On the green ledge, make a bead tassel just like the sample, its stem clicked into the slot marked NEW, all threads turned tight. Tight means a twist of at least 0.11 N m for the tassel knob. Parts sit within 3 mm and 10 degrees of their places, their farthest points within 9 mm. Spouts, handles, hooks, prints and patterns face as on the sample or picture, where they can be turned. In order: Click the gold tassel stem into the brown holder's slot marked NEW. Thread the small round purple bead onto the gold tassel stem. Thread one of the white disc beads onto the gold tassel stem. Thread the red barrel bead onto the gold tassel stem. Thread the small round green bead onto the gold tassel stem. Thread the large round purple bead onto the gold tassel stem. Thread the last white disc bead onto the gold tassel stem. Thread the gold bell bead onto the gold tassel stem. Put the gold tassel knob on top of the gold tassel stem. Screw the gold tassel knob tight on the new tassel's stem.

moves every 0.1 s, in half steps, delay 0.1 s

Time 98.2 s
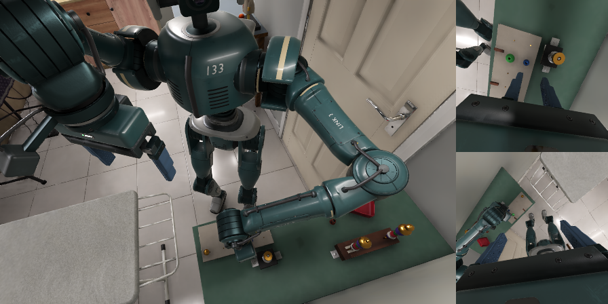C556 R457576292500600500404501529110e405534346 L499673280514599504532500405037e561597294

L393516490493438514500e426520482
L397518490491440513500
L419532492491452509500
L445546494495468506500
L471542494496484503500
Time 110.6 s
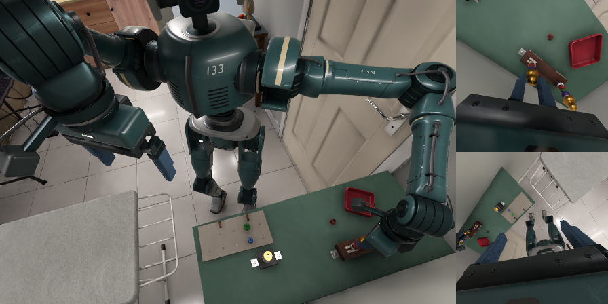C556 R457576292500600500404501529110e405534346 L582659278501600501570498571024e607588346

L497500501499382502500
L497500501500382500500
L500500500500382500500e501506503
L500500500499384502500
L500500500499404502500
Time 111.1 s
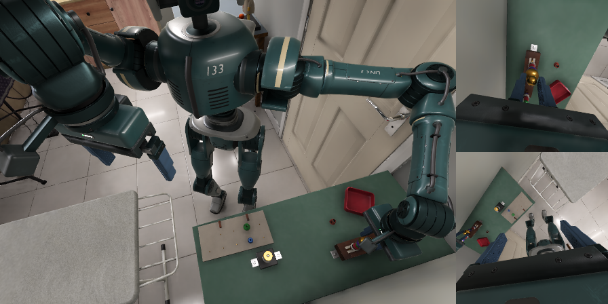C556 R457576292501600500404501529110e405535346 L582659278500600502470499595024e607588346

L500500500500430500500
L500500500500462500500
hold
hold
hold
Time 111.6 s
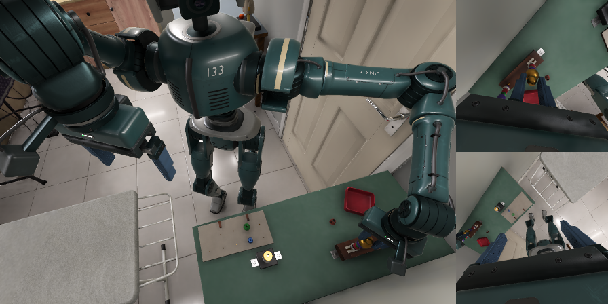C556 R457576292500600500404501529110e405535346 L582659278499600501425499566024e607588346

L500500500500524500476
L500500500500552500500
L500500500500584500500
L500500500501606498500
L500500500501616498500
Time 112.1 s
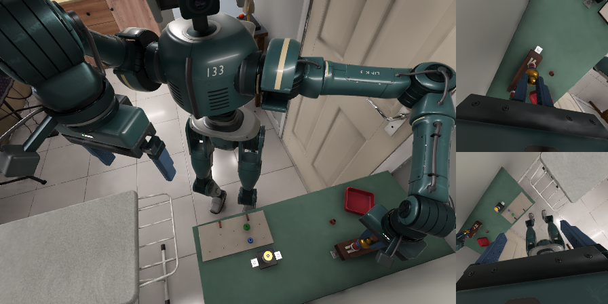C556 R457576292500600500404501529110e405535346 L582659278499600501453499588018e607588346

L500500500501620498500
L501500498501620498500
L501500498501618498500
L501500498499618497500
L501500498499620497500
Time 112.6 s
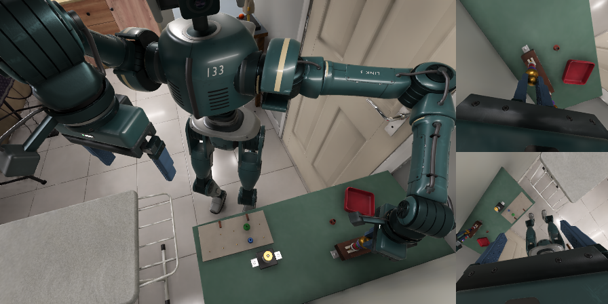C556 R457576292500600500404501529110e405535346 L582659278501600501555498584017e607588346

L501500498501620498500
L501500498501620498500
L501500498499620497500e504506502
L501500498499618497500
L501500498499618497500
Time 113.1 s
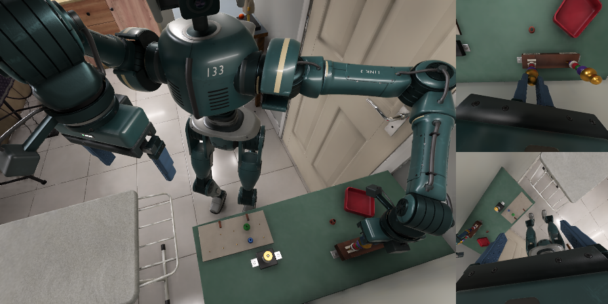C556 R457576292501600500404501529110e405535346 L582659278501600500599499490017e607588346

L501500498499620497500
L499500497499618497500
L499500497497618496500
L499500497497620496500
L499500497497620496500
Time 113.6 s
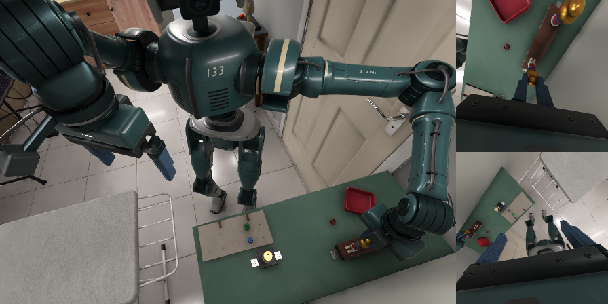C556 R457576292500600500404501529110e405535346 L582659278500600499538499407017e607588347

L499500497498620499500
L499500497498614499500
L498500499498594499500
L498500499498570499500
L498500499498538499500
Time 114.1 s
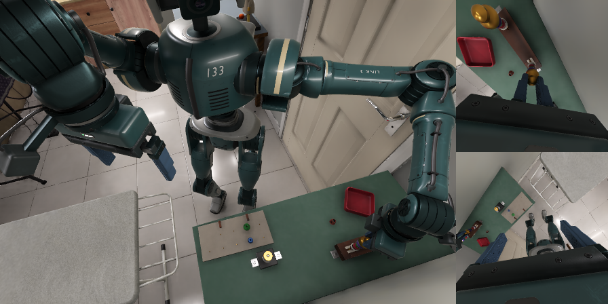C556 R457576292500600500404501529110e405535346 L582659278499600499441499419017e607587347

hold
L498500499500502500500
hold
hold
L498500499499474502510
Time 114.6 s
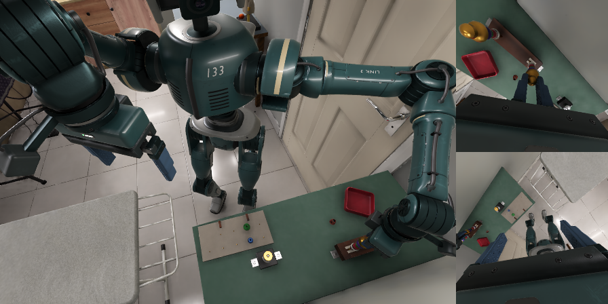C556 R457576292500600500404501529110e405535346 L582659278499600500428499431017e607587347

L498500499499446502507
L500500500500416500500
L502500501500394500500
L502500501499384502500
L502500501499382502500
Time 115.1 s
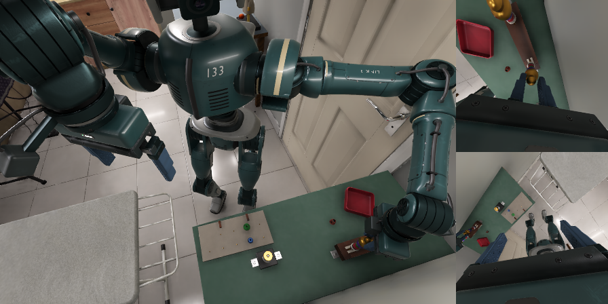C556 R457576292500600500404501529110e405535346 L581659277500600499476499403024e607587347

L500500500500382500500
L500500500500380500500
L500500500499380502500
L500500500499382502500
L500500500499382502500
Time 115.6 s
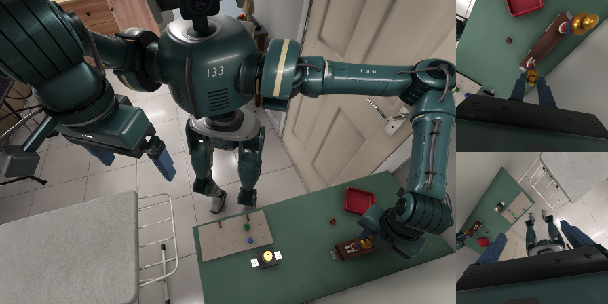C556 R457576292500600500404501529110e405535346 L582659277501600499575498434024e607586346

L500500500499382502500
L500500500499382502500
L500500500501380503500e502508496
L500500500501380503500
L500500500499382502500
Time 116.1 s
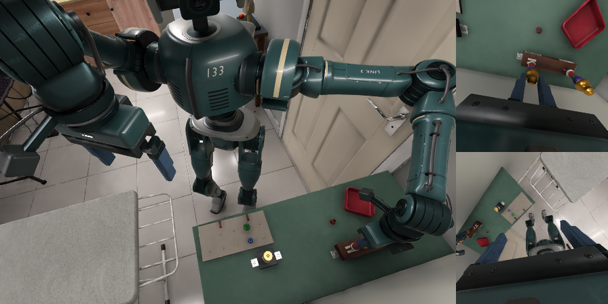C556 R457576292501600500404501529110e405535346 L582659278502600500594498535024e607587346

L501500503500382500500
L499500502500382500500
L500500500499382502500
L500500500499380502500
L500500500499380502500
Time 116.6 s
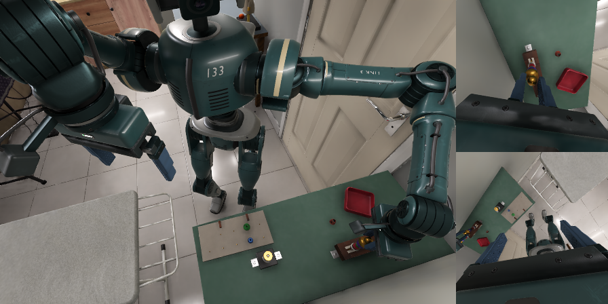C556 R457576292501600500404501529110e405535346 L582659278501600501513499599024e607587346

L498500499499384502500
L500500500500404500500
L500500500500432500500
L500500500500462500500
hold
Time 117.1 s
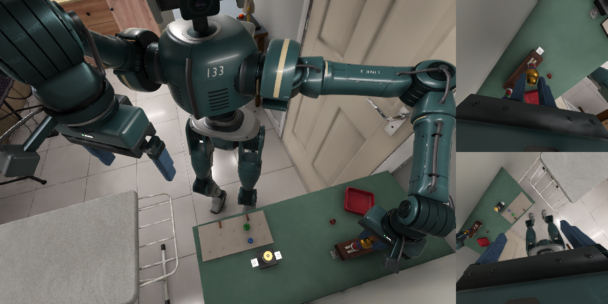C556 R457576292500600500404501529110e405535346 L582659278500600501429499571024e607587346

hold
hold
L500500500500526500476
L500500500500552500500
L500500500500582500500
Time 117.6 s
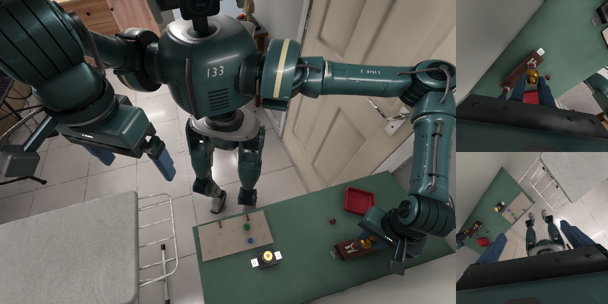C556 R457576292500600500404501529110e405535346 L582659278499600501426499568024e607587346

L500500500501606498500e503508499
L500500500501618498500
L501500498501618498500
L501500498501618498500
L501500498501620498500
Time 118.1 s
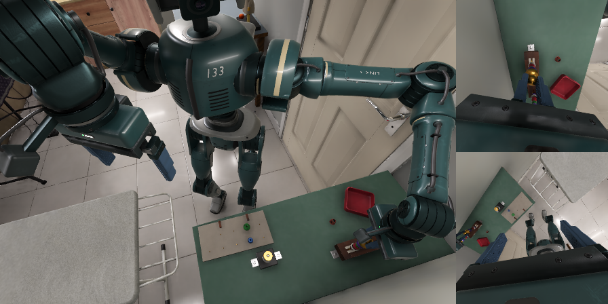C556 R457576292501600500404501529110e405535346 L582659278500600502514498599017e607588346

L501500498501620498500
L501500498499620497500
L501500498499618497500
L501500498499618497500
L501500498499618497500
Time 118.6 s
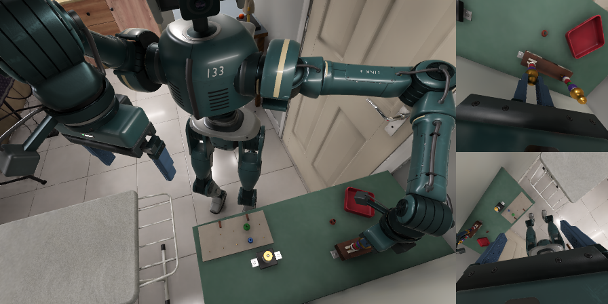C556 R457576292500600500404501529110e405535346 L582659278501600500594499533017e607587346

L501500498499620497500
L501500498499620497500
L501500498499620497500e502506501
L499500497499618497500
L499500497497618496500
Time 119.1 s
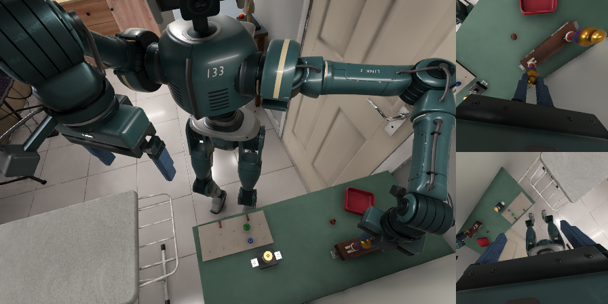C556 R457576292500600500404501529110e405535346 L582659278500600499580500440017e607587347

L499500497497620496500
L499500497497620496500
L499500497498620499500
L499500497498616499500
L498500499498594499500
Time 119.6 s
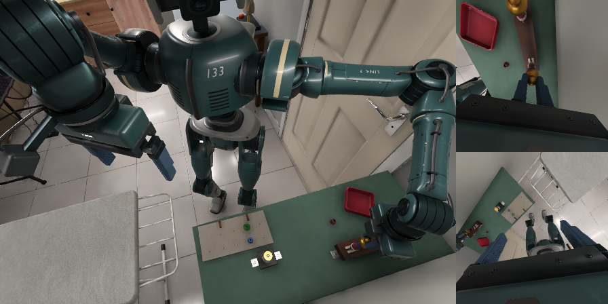C556 R457576292500600500404501529110e406535346 L582659278500600499474499404017e607587347

L498500499498568499500
L498500499498538499500
hold
hold
hold
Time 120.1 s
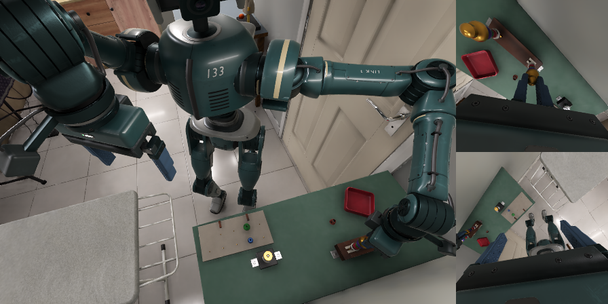C556 R457576292500600500404501529110e406535346 L582659278499600499428499430017e607587347

L498500499499476502510
L498500499499448502507
L501500498500416500500
L503500499500394500500
L502500501499382502500e503504504
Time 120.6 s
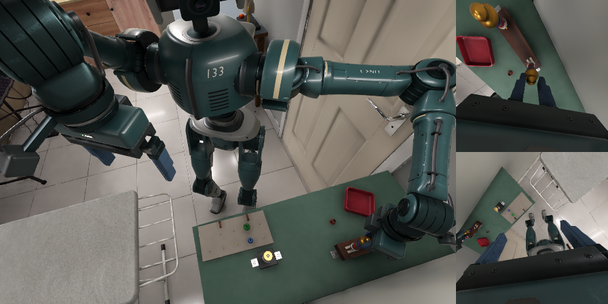C556 R457576292500600500404501529110e406536346 L581659277499600499456499410024e607586346

L501500503499382502500
L500500500500382500500
L500500500500382500500
L500500500499380502500
L500500500499380502500
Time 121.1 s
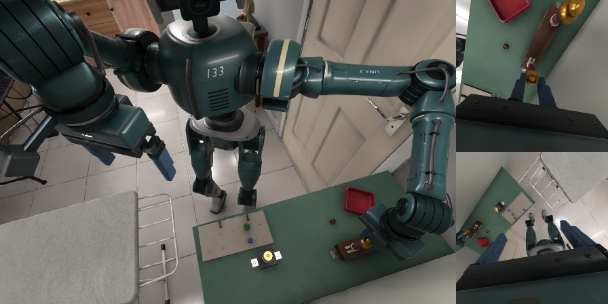C556 R457576292500600500404501529110e406535346 L582659277501600499558498418024e607587346

L500500500499380502500
L500500500500382500500
L499500502502382501500
L500500500499382502500
L500500500499380502500
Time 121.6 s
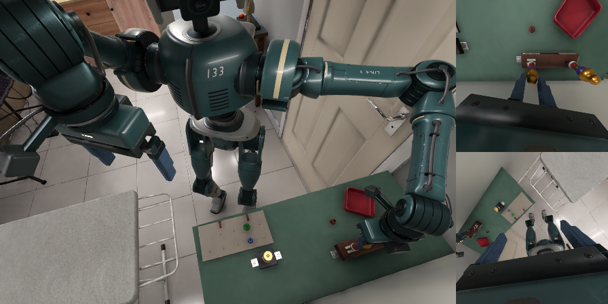C556 R457576292500600500404501529110e406535346 L582659278502600500599498514024e607587346

L500500500499380502500
L500500500499380502500
L500500500499382502500e502506501
L500500500499382502500
L499500502499380502500
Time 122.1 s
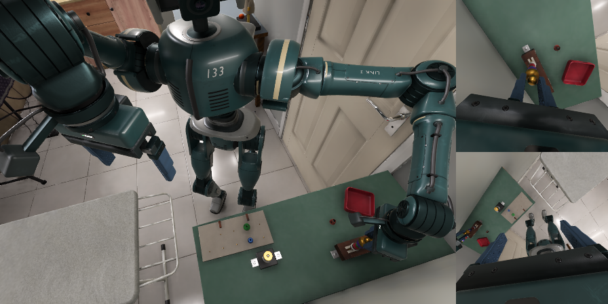C556 R457576292501600500404501529110e406536346 L582659278501600501534499594024e607587346

L499500502500382500500
L500500500500386500500
L500500500499406502500
L500500500499430502500
L500500500500462500500
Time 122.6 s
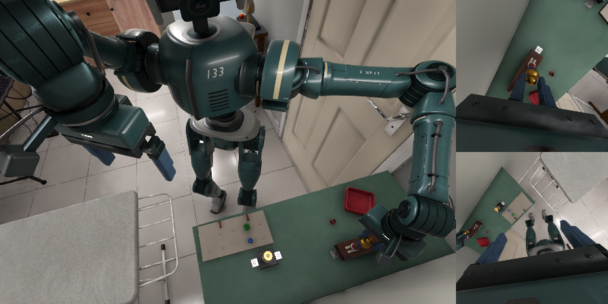C556 R457576292501600500404501529110e406536346 L582659278500600501438499578024e607587346

hold
L500500500500498500500
hold
L500500500500504500476
L500500500500526500500
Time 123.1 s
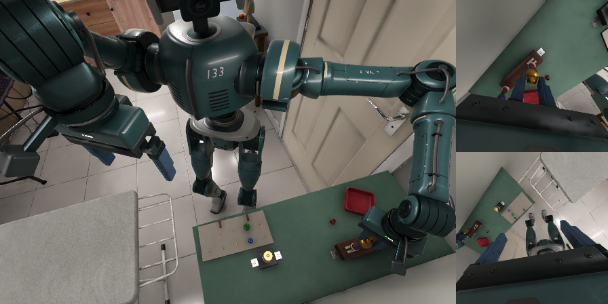C556 R457576292500600500404501529110e406536346 L582659278499600501425499566024e607587346

L500500500500550500500
L500500500500582500500
L500500500501606498500
L500500500501616498500
L500500500501618498500
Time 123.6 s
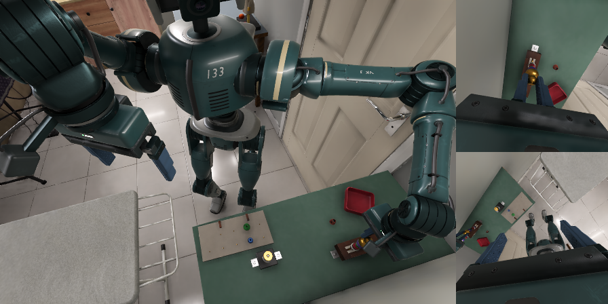C556 R457576292500600500404501529110e406536346 L582659278500600501483499598017e607587346

L501500498501618498500
L501500498501618498500
L501500498499620497500
L501500498499618497500
L501500498499618497500
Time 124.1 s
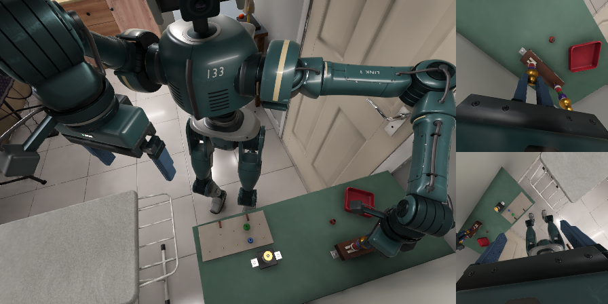C556 R457576292500600500404501529110e406536346 L582659278501600501579499562017e607587346

L501500498501620498500
L501500498499620497500
L501500498499620497500e502506501
L501500498499620497500
L501500498499618497500
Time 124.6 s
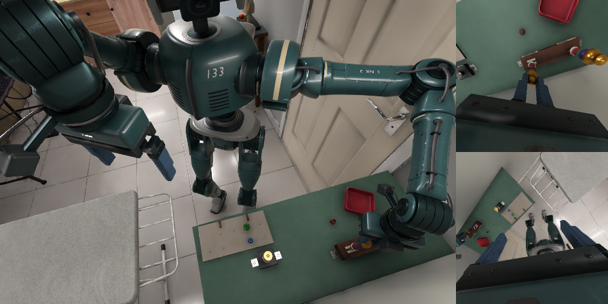C556 R457576292501600500404501529110e406536346 L582659278500600500591499459017e607586346

L501500498499618497500
L499500497497620496500
L499500497497620496500
L499500497497620496500
L499500497498620499500
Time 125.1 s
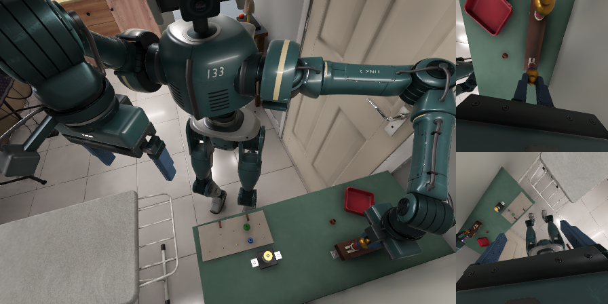C556 R457576292500600500404501529110e406536346 L582659278500600499507499400017e607586347

L499500497498618499500
L498500499498598499500
L498500499498570499500
L499500497500540500500
hold
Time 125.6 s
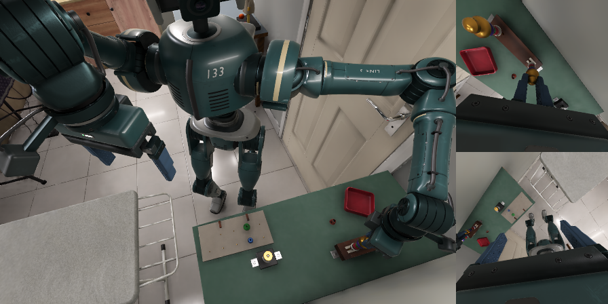C556 R457576292500600500404501529110e406536346 L582659278499600499431499428017e607586347

hold
hold
L498500499497476501510
L498500499497446501508
L502500501499414502500
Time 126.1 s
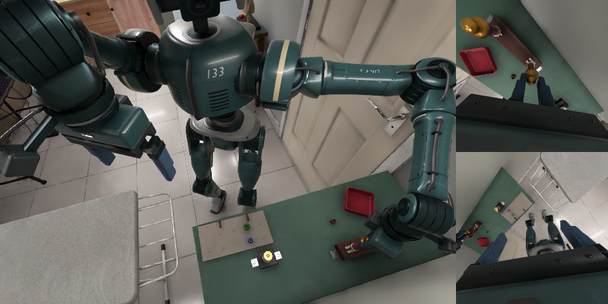C556 R457576292500600500404501529110e406536346 L581659277499600498437498423027e607586346

L502500501501390503500
L502500501501380503500e501508498
L500500500500378500500
L500500500500378500500
L499502502499378502500
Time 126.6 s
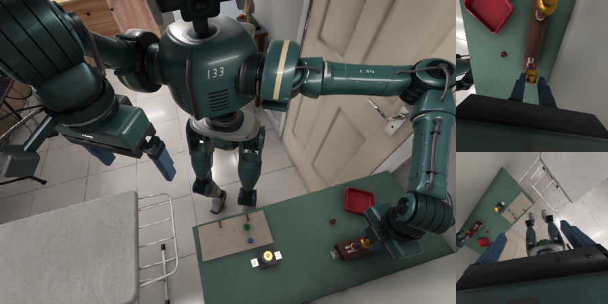C556 R457576292501600500404501529110e406536346 L582659277501600498533498406025e607586347

L500500500499378502500
L500500500499376502500
L500500500501378503500
L500500500501378503500
L500500500500378500500
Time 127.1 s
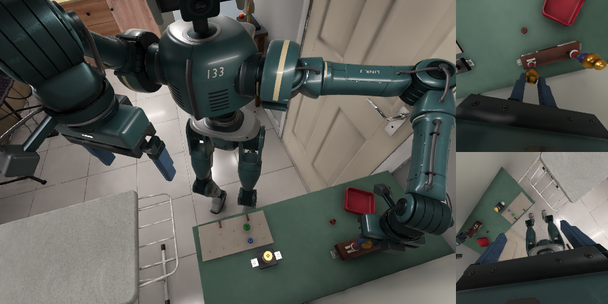C556 R457576292501600500404501529110e406536346 L582659278501600500599499488025e607586346

L500500500500382500500
L500500500499402502500
L500500500499428502500
L500500500500460500500
hold
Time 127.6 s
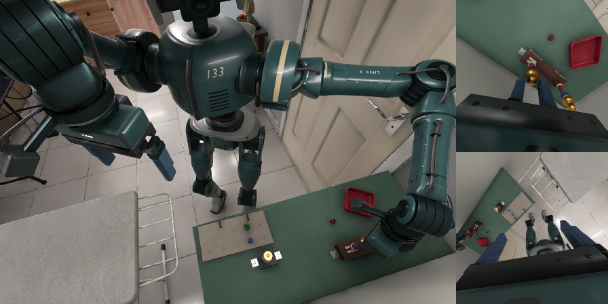C556 R457576292500600500404501529110e406536346 L582659278501600501574498568025e606586346

hold
hold
L500500500500524500475
L500500500500552500500
L500500500500584500500
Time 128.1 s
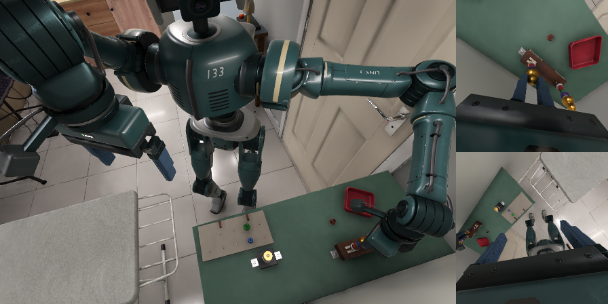C556 R457576292500600500404501529110e406536346 L582659278502600501580498560018e606587345

L500500500500602500500
L500500500501594498500e503504504
L500500500501570498500
L500500500500540500500
hold
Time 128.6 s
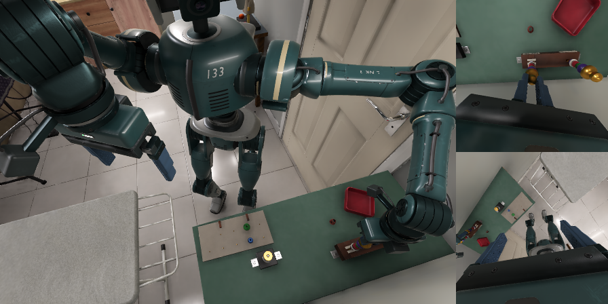C556 R457576292500600500404501529110e406536346 L582659278501600500600499494017e607587346

hold
hold
L500500500501504498516
hold
hold
hold
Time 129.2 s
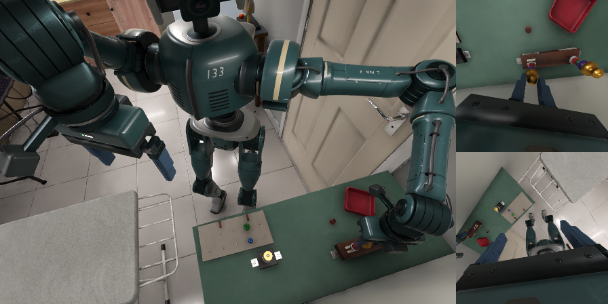C556 R457576292500600500404501529110e406536346 L582659278502600500600498490027e607587346

hold
hold
L500494500
L500480500
L498462508500496500500
L495446522500490500500
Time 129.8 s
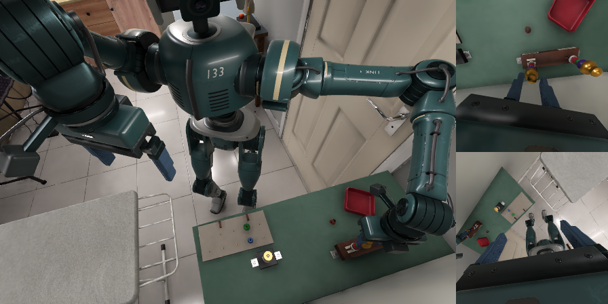C556 R457576292500600500404501529110e406536346 L582657277502600500599498490033e607586346

L491450545500478500500
L481470571500466500500
L478486581499462502500e504470567
L480492573499466502500
L486494554500476500500
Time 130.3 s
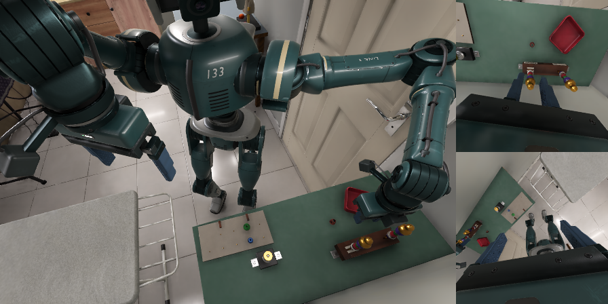C556 R457576292501600500404501529110e406536346 L578647291502600500599498512033e608580358

L492498534502484501500
L496500516502492501500
hold
hold
hold
